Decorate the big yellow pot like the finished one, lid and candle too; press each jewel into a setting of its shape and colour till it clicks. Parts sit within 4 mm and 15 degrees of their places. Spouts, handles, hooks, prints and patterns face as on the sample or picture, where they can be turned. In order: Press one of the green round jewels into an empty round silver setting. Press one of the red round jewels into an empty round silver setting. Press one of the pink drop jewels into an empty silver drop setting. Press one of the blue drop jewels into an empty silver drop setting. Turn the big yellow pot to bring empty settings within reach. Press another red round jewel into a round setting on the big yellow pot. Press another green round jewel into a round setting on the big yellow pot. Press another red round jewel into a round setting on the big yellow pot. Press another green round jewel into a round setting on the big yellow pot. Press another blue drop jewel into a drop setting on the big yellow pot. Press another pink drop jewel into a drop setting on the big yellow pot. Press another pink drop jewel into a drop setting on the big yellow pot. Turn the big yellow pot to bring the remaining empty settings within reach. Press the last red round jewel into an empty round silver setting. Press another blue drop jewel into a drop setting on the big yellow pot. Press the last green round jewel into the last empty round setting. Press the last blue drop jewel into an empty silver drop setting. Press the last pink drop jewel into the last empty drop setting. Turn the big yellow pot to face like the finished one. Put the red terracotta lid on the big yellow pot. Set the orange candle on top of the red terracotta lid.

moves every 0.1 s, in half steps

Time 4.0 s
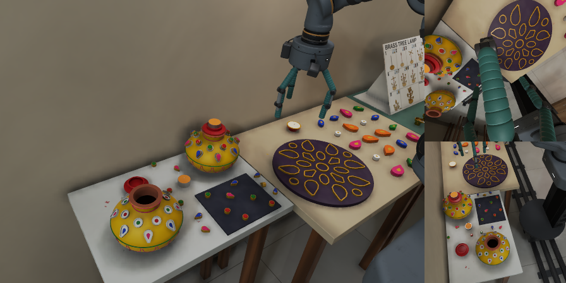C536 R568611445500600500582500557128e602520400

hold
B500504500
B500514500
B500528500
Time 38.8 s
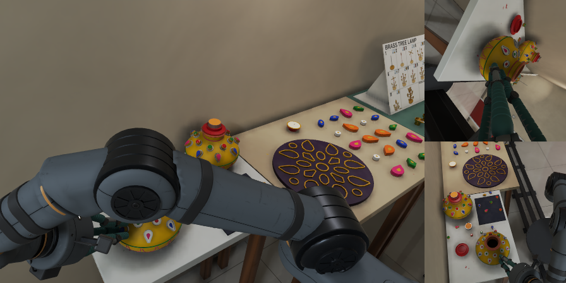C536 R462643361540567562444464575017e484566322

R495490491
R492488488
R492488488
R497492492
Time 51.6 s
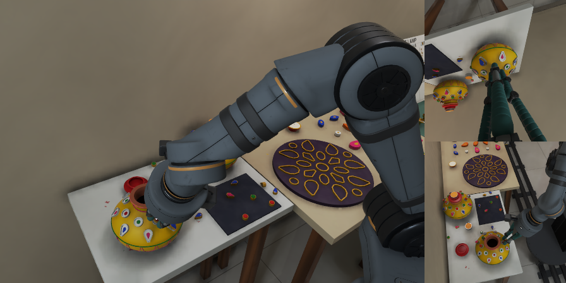C536 R482636365474588539450523417015e548535337

hold
hold
hold
R498506504501498498500
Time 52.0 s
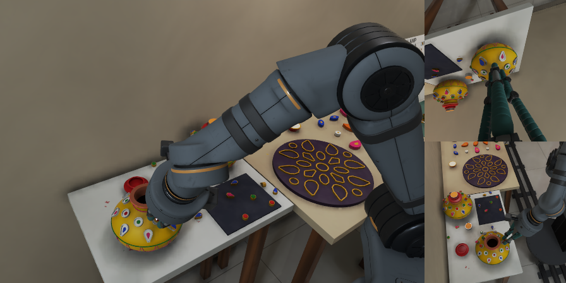C536 R483636365474588540450523417015e549535337

R500512506501496498500
R499512508
R498510506
R496510505
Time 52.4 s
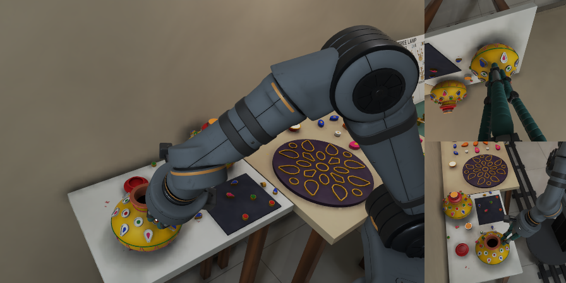C536 R482639366474588540451523416015e548536337

R495514507
R495516507
R494520509
R494522510
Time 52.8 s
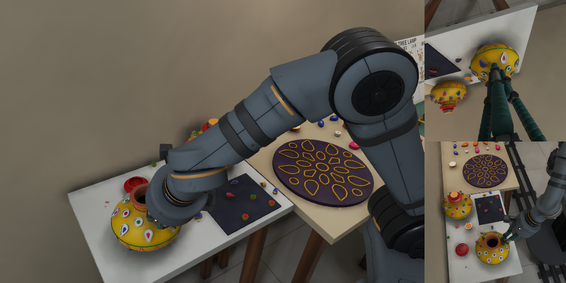C536 R482639367473588540451524416015e547537337

hold
R497514507
R498510504
R498508504
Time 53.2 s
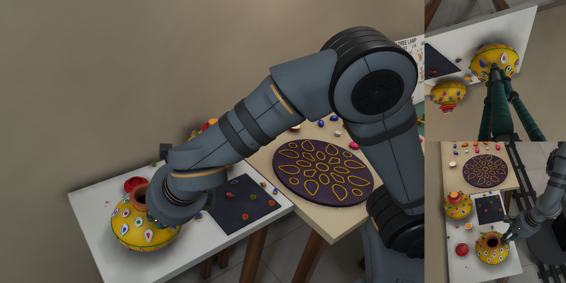C536 R482639367473588540451523416014e547537337

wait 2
R499506502501500498515
R499502502
hold
R503496499
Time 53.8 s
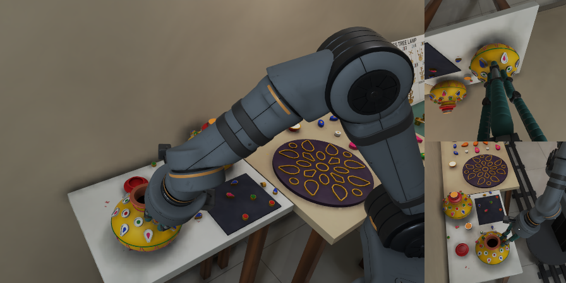C536 R482639367474588540452524416024e547537337

R513484494499502502500
R524472495497506501500
R541480506493518501500
R554498522487528499500
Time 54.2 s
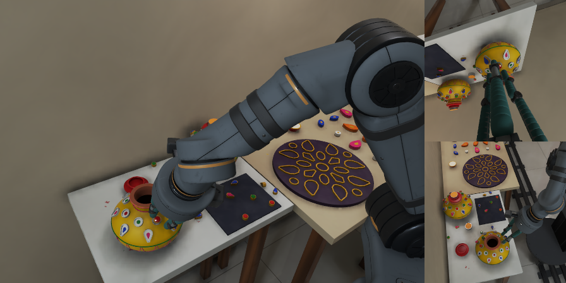C536 R487635367475588540446522419030e552534337

R557514534485532500500
R555520535485532500500
R555522535487534501500
R555522535487534501500
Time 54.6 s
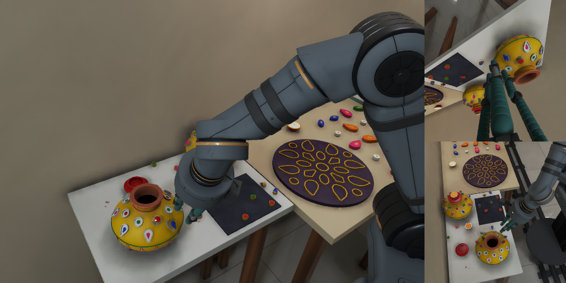C536 R499639374484592535428513432030e556533342

R554524537485534500500
R551522538485532500500
R553522539487532499500
R554522537487532499500e515510526
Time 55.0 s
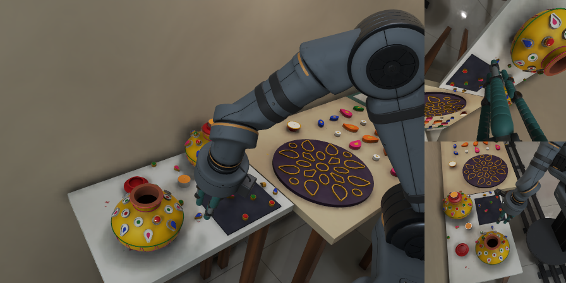C536 R509643381491595528414507449030e558533347

R554522537487534501500
R553522539487534501500
R551522540487532501500
R551520540487532501500
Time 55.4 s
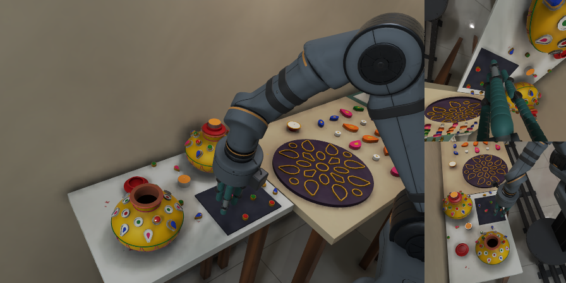C536 R521648389496598520404502471030e562536354

R552520543487532501500
R552520543487532501500
R551520544487534501500
R548518546487534501500
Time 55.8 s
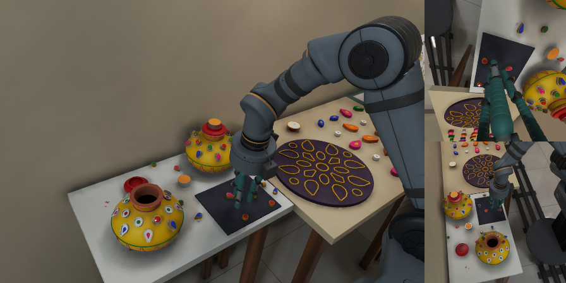C536 R532652398499600510400499495030e565539364

R547518545487530499500
R541518543489526500500
R531516536494518500500
R519516527
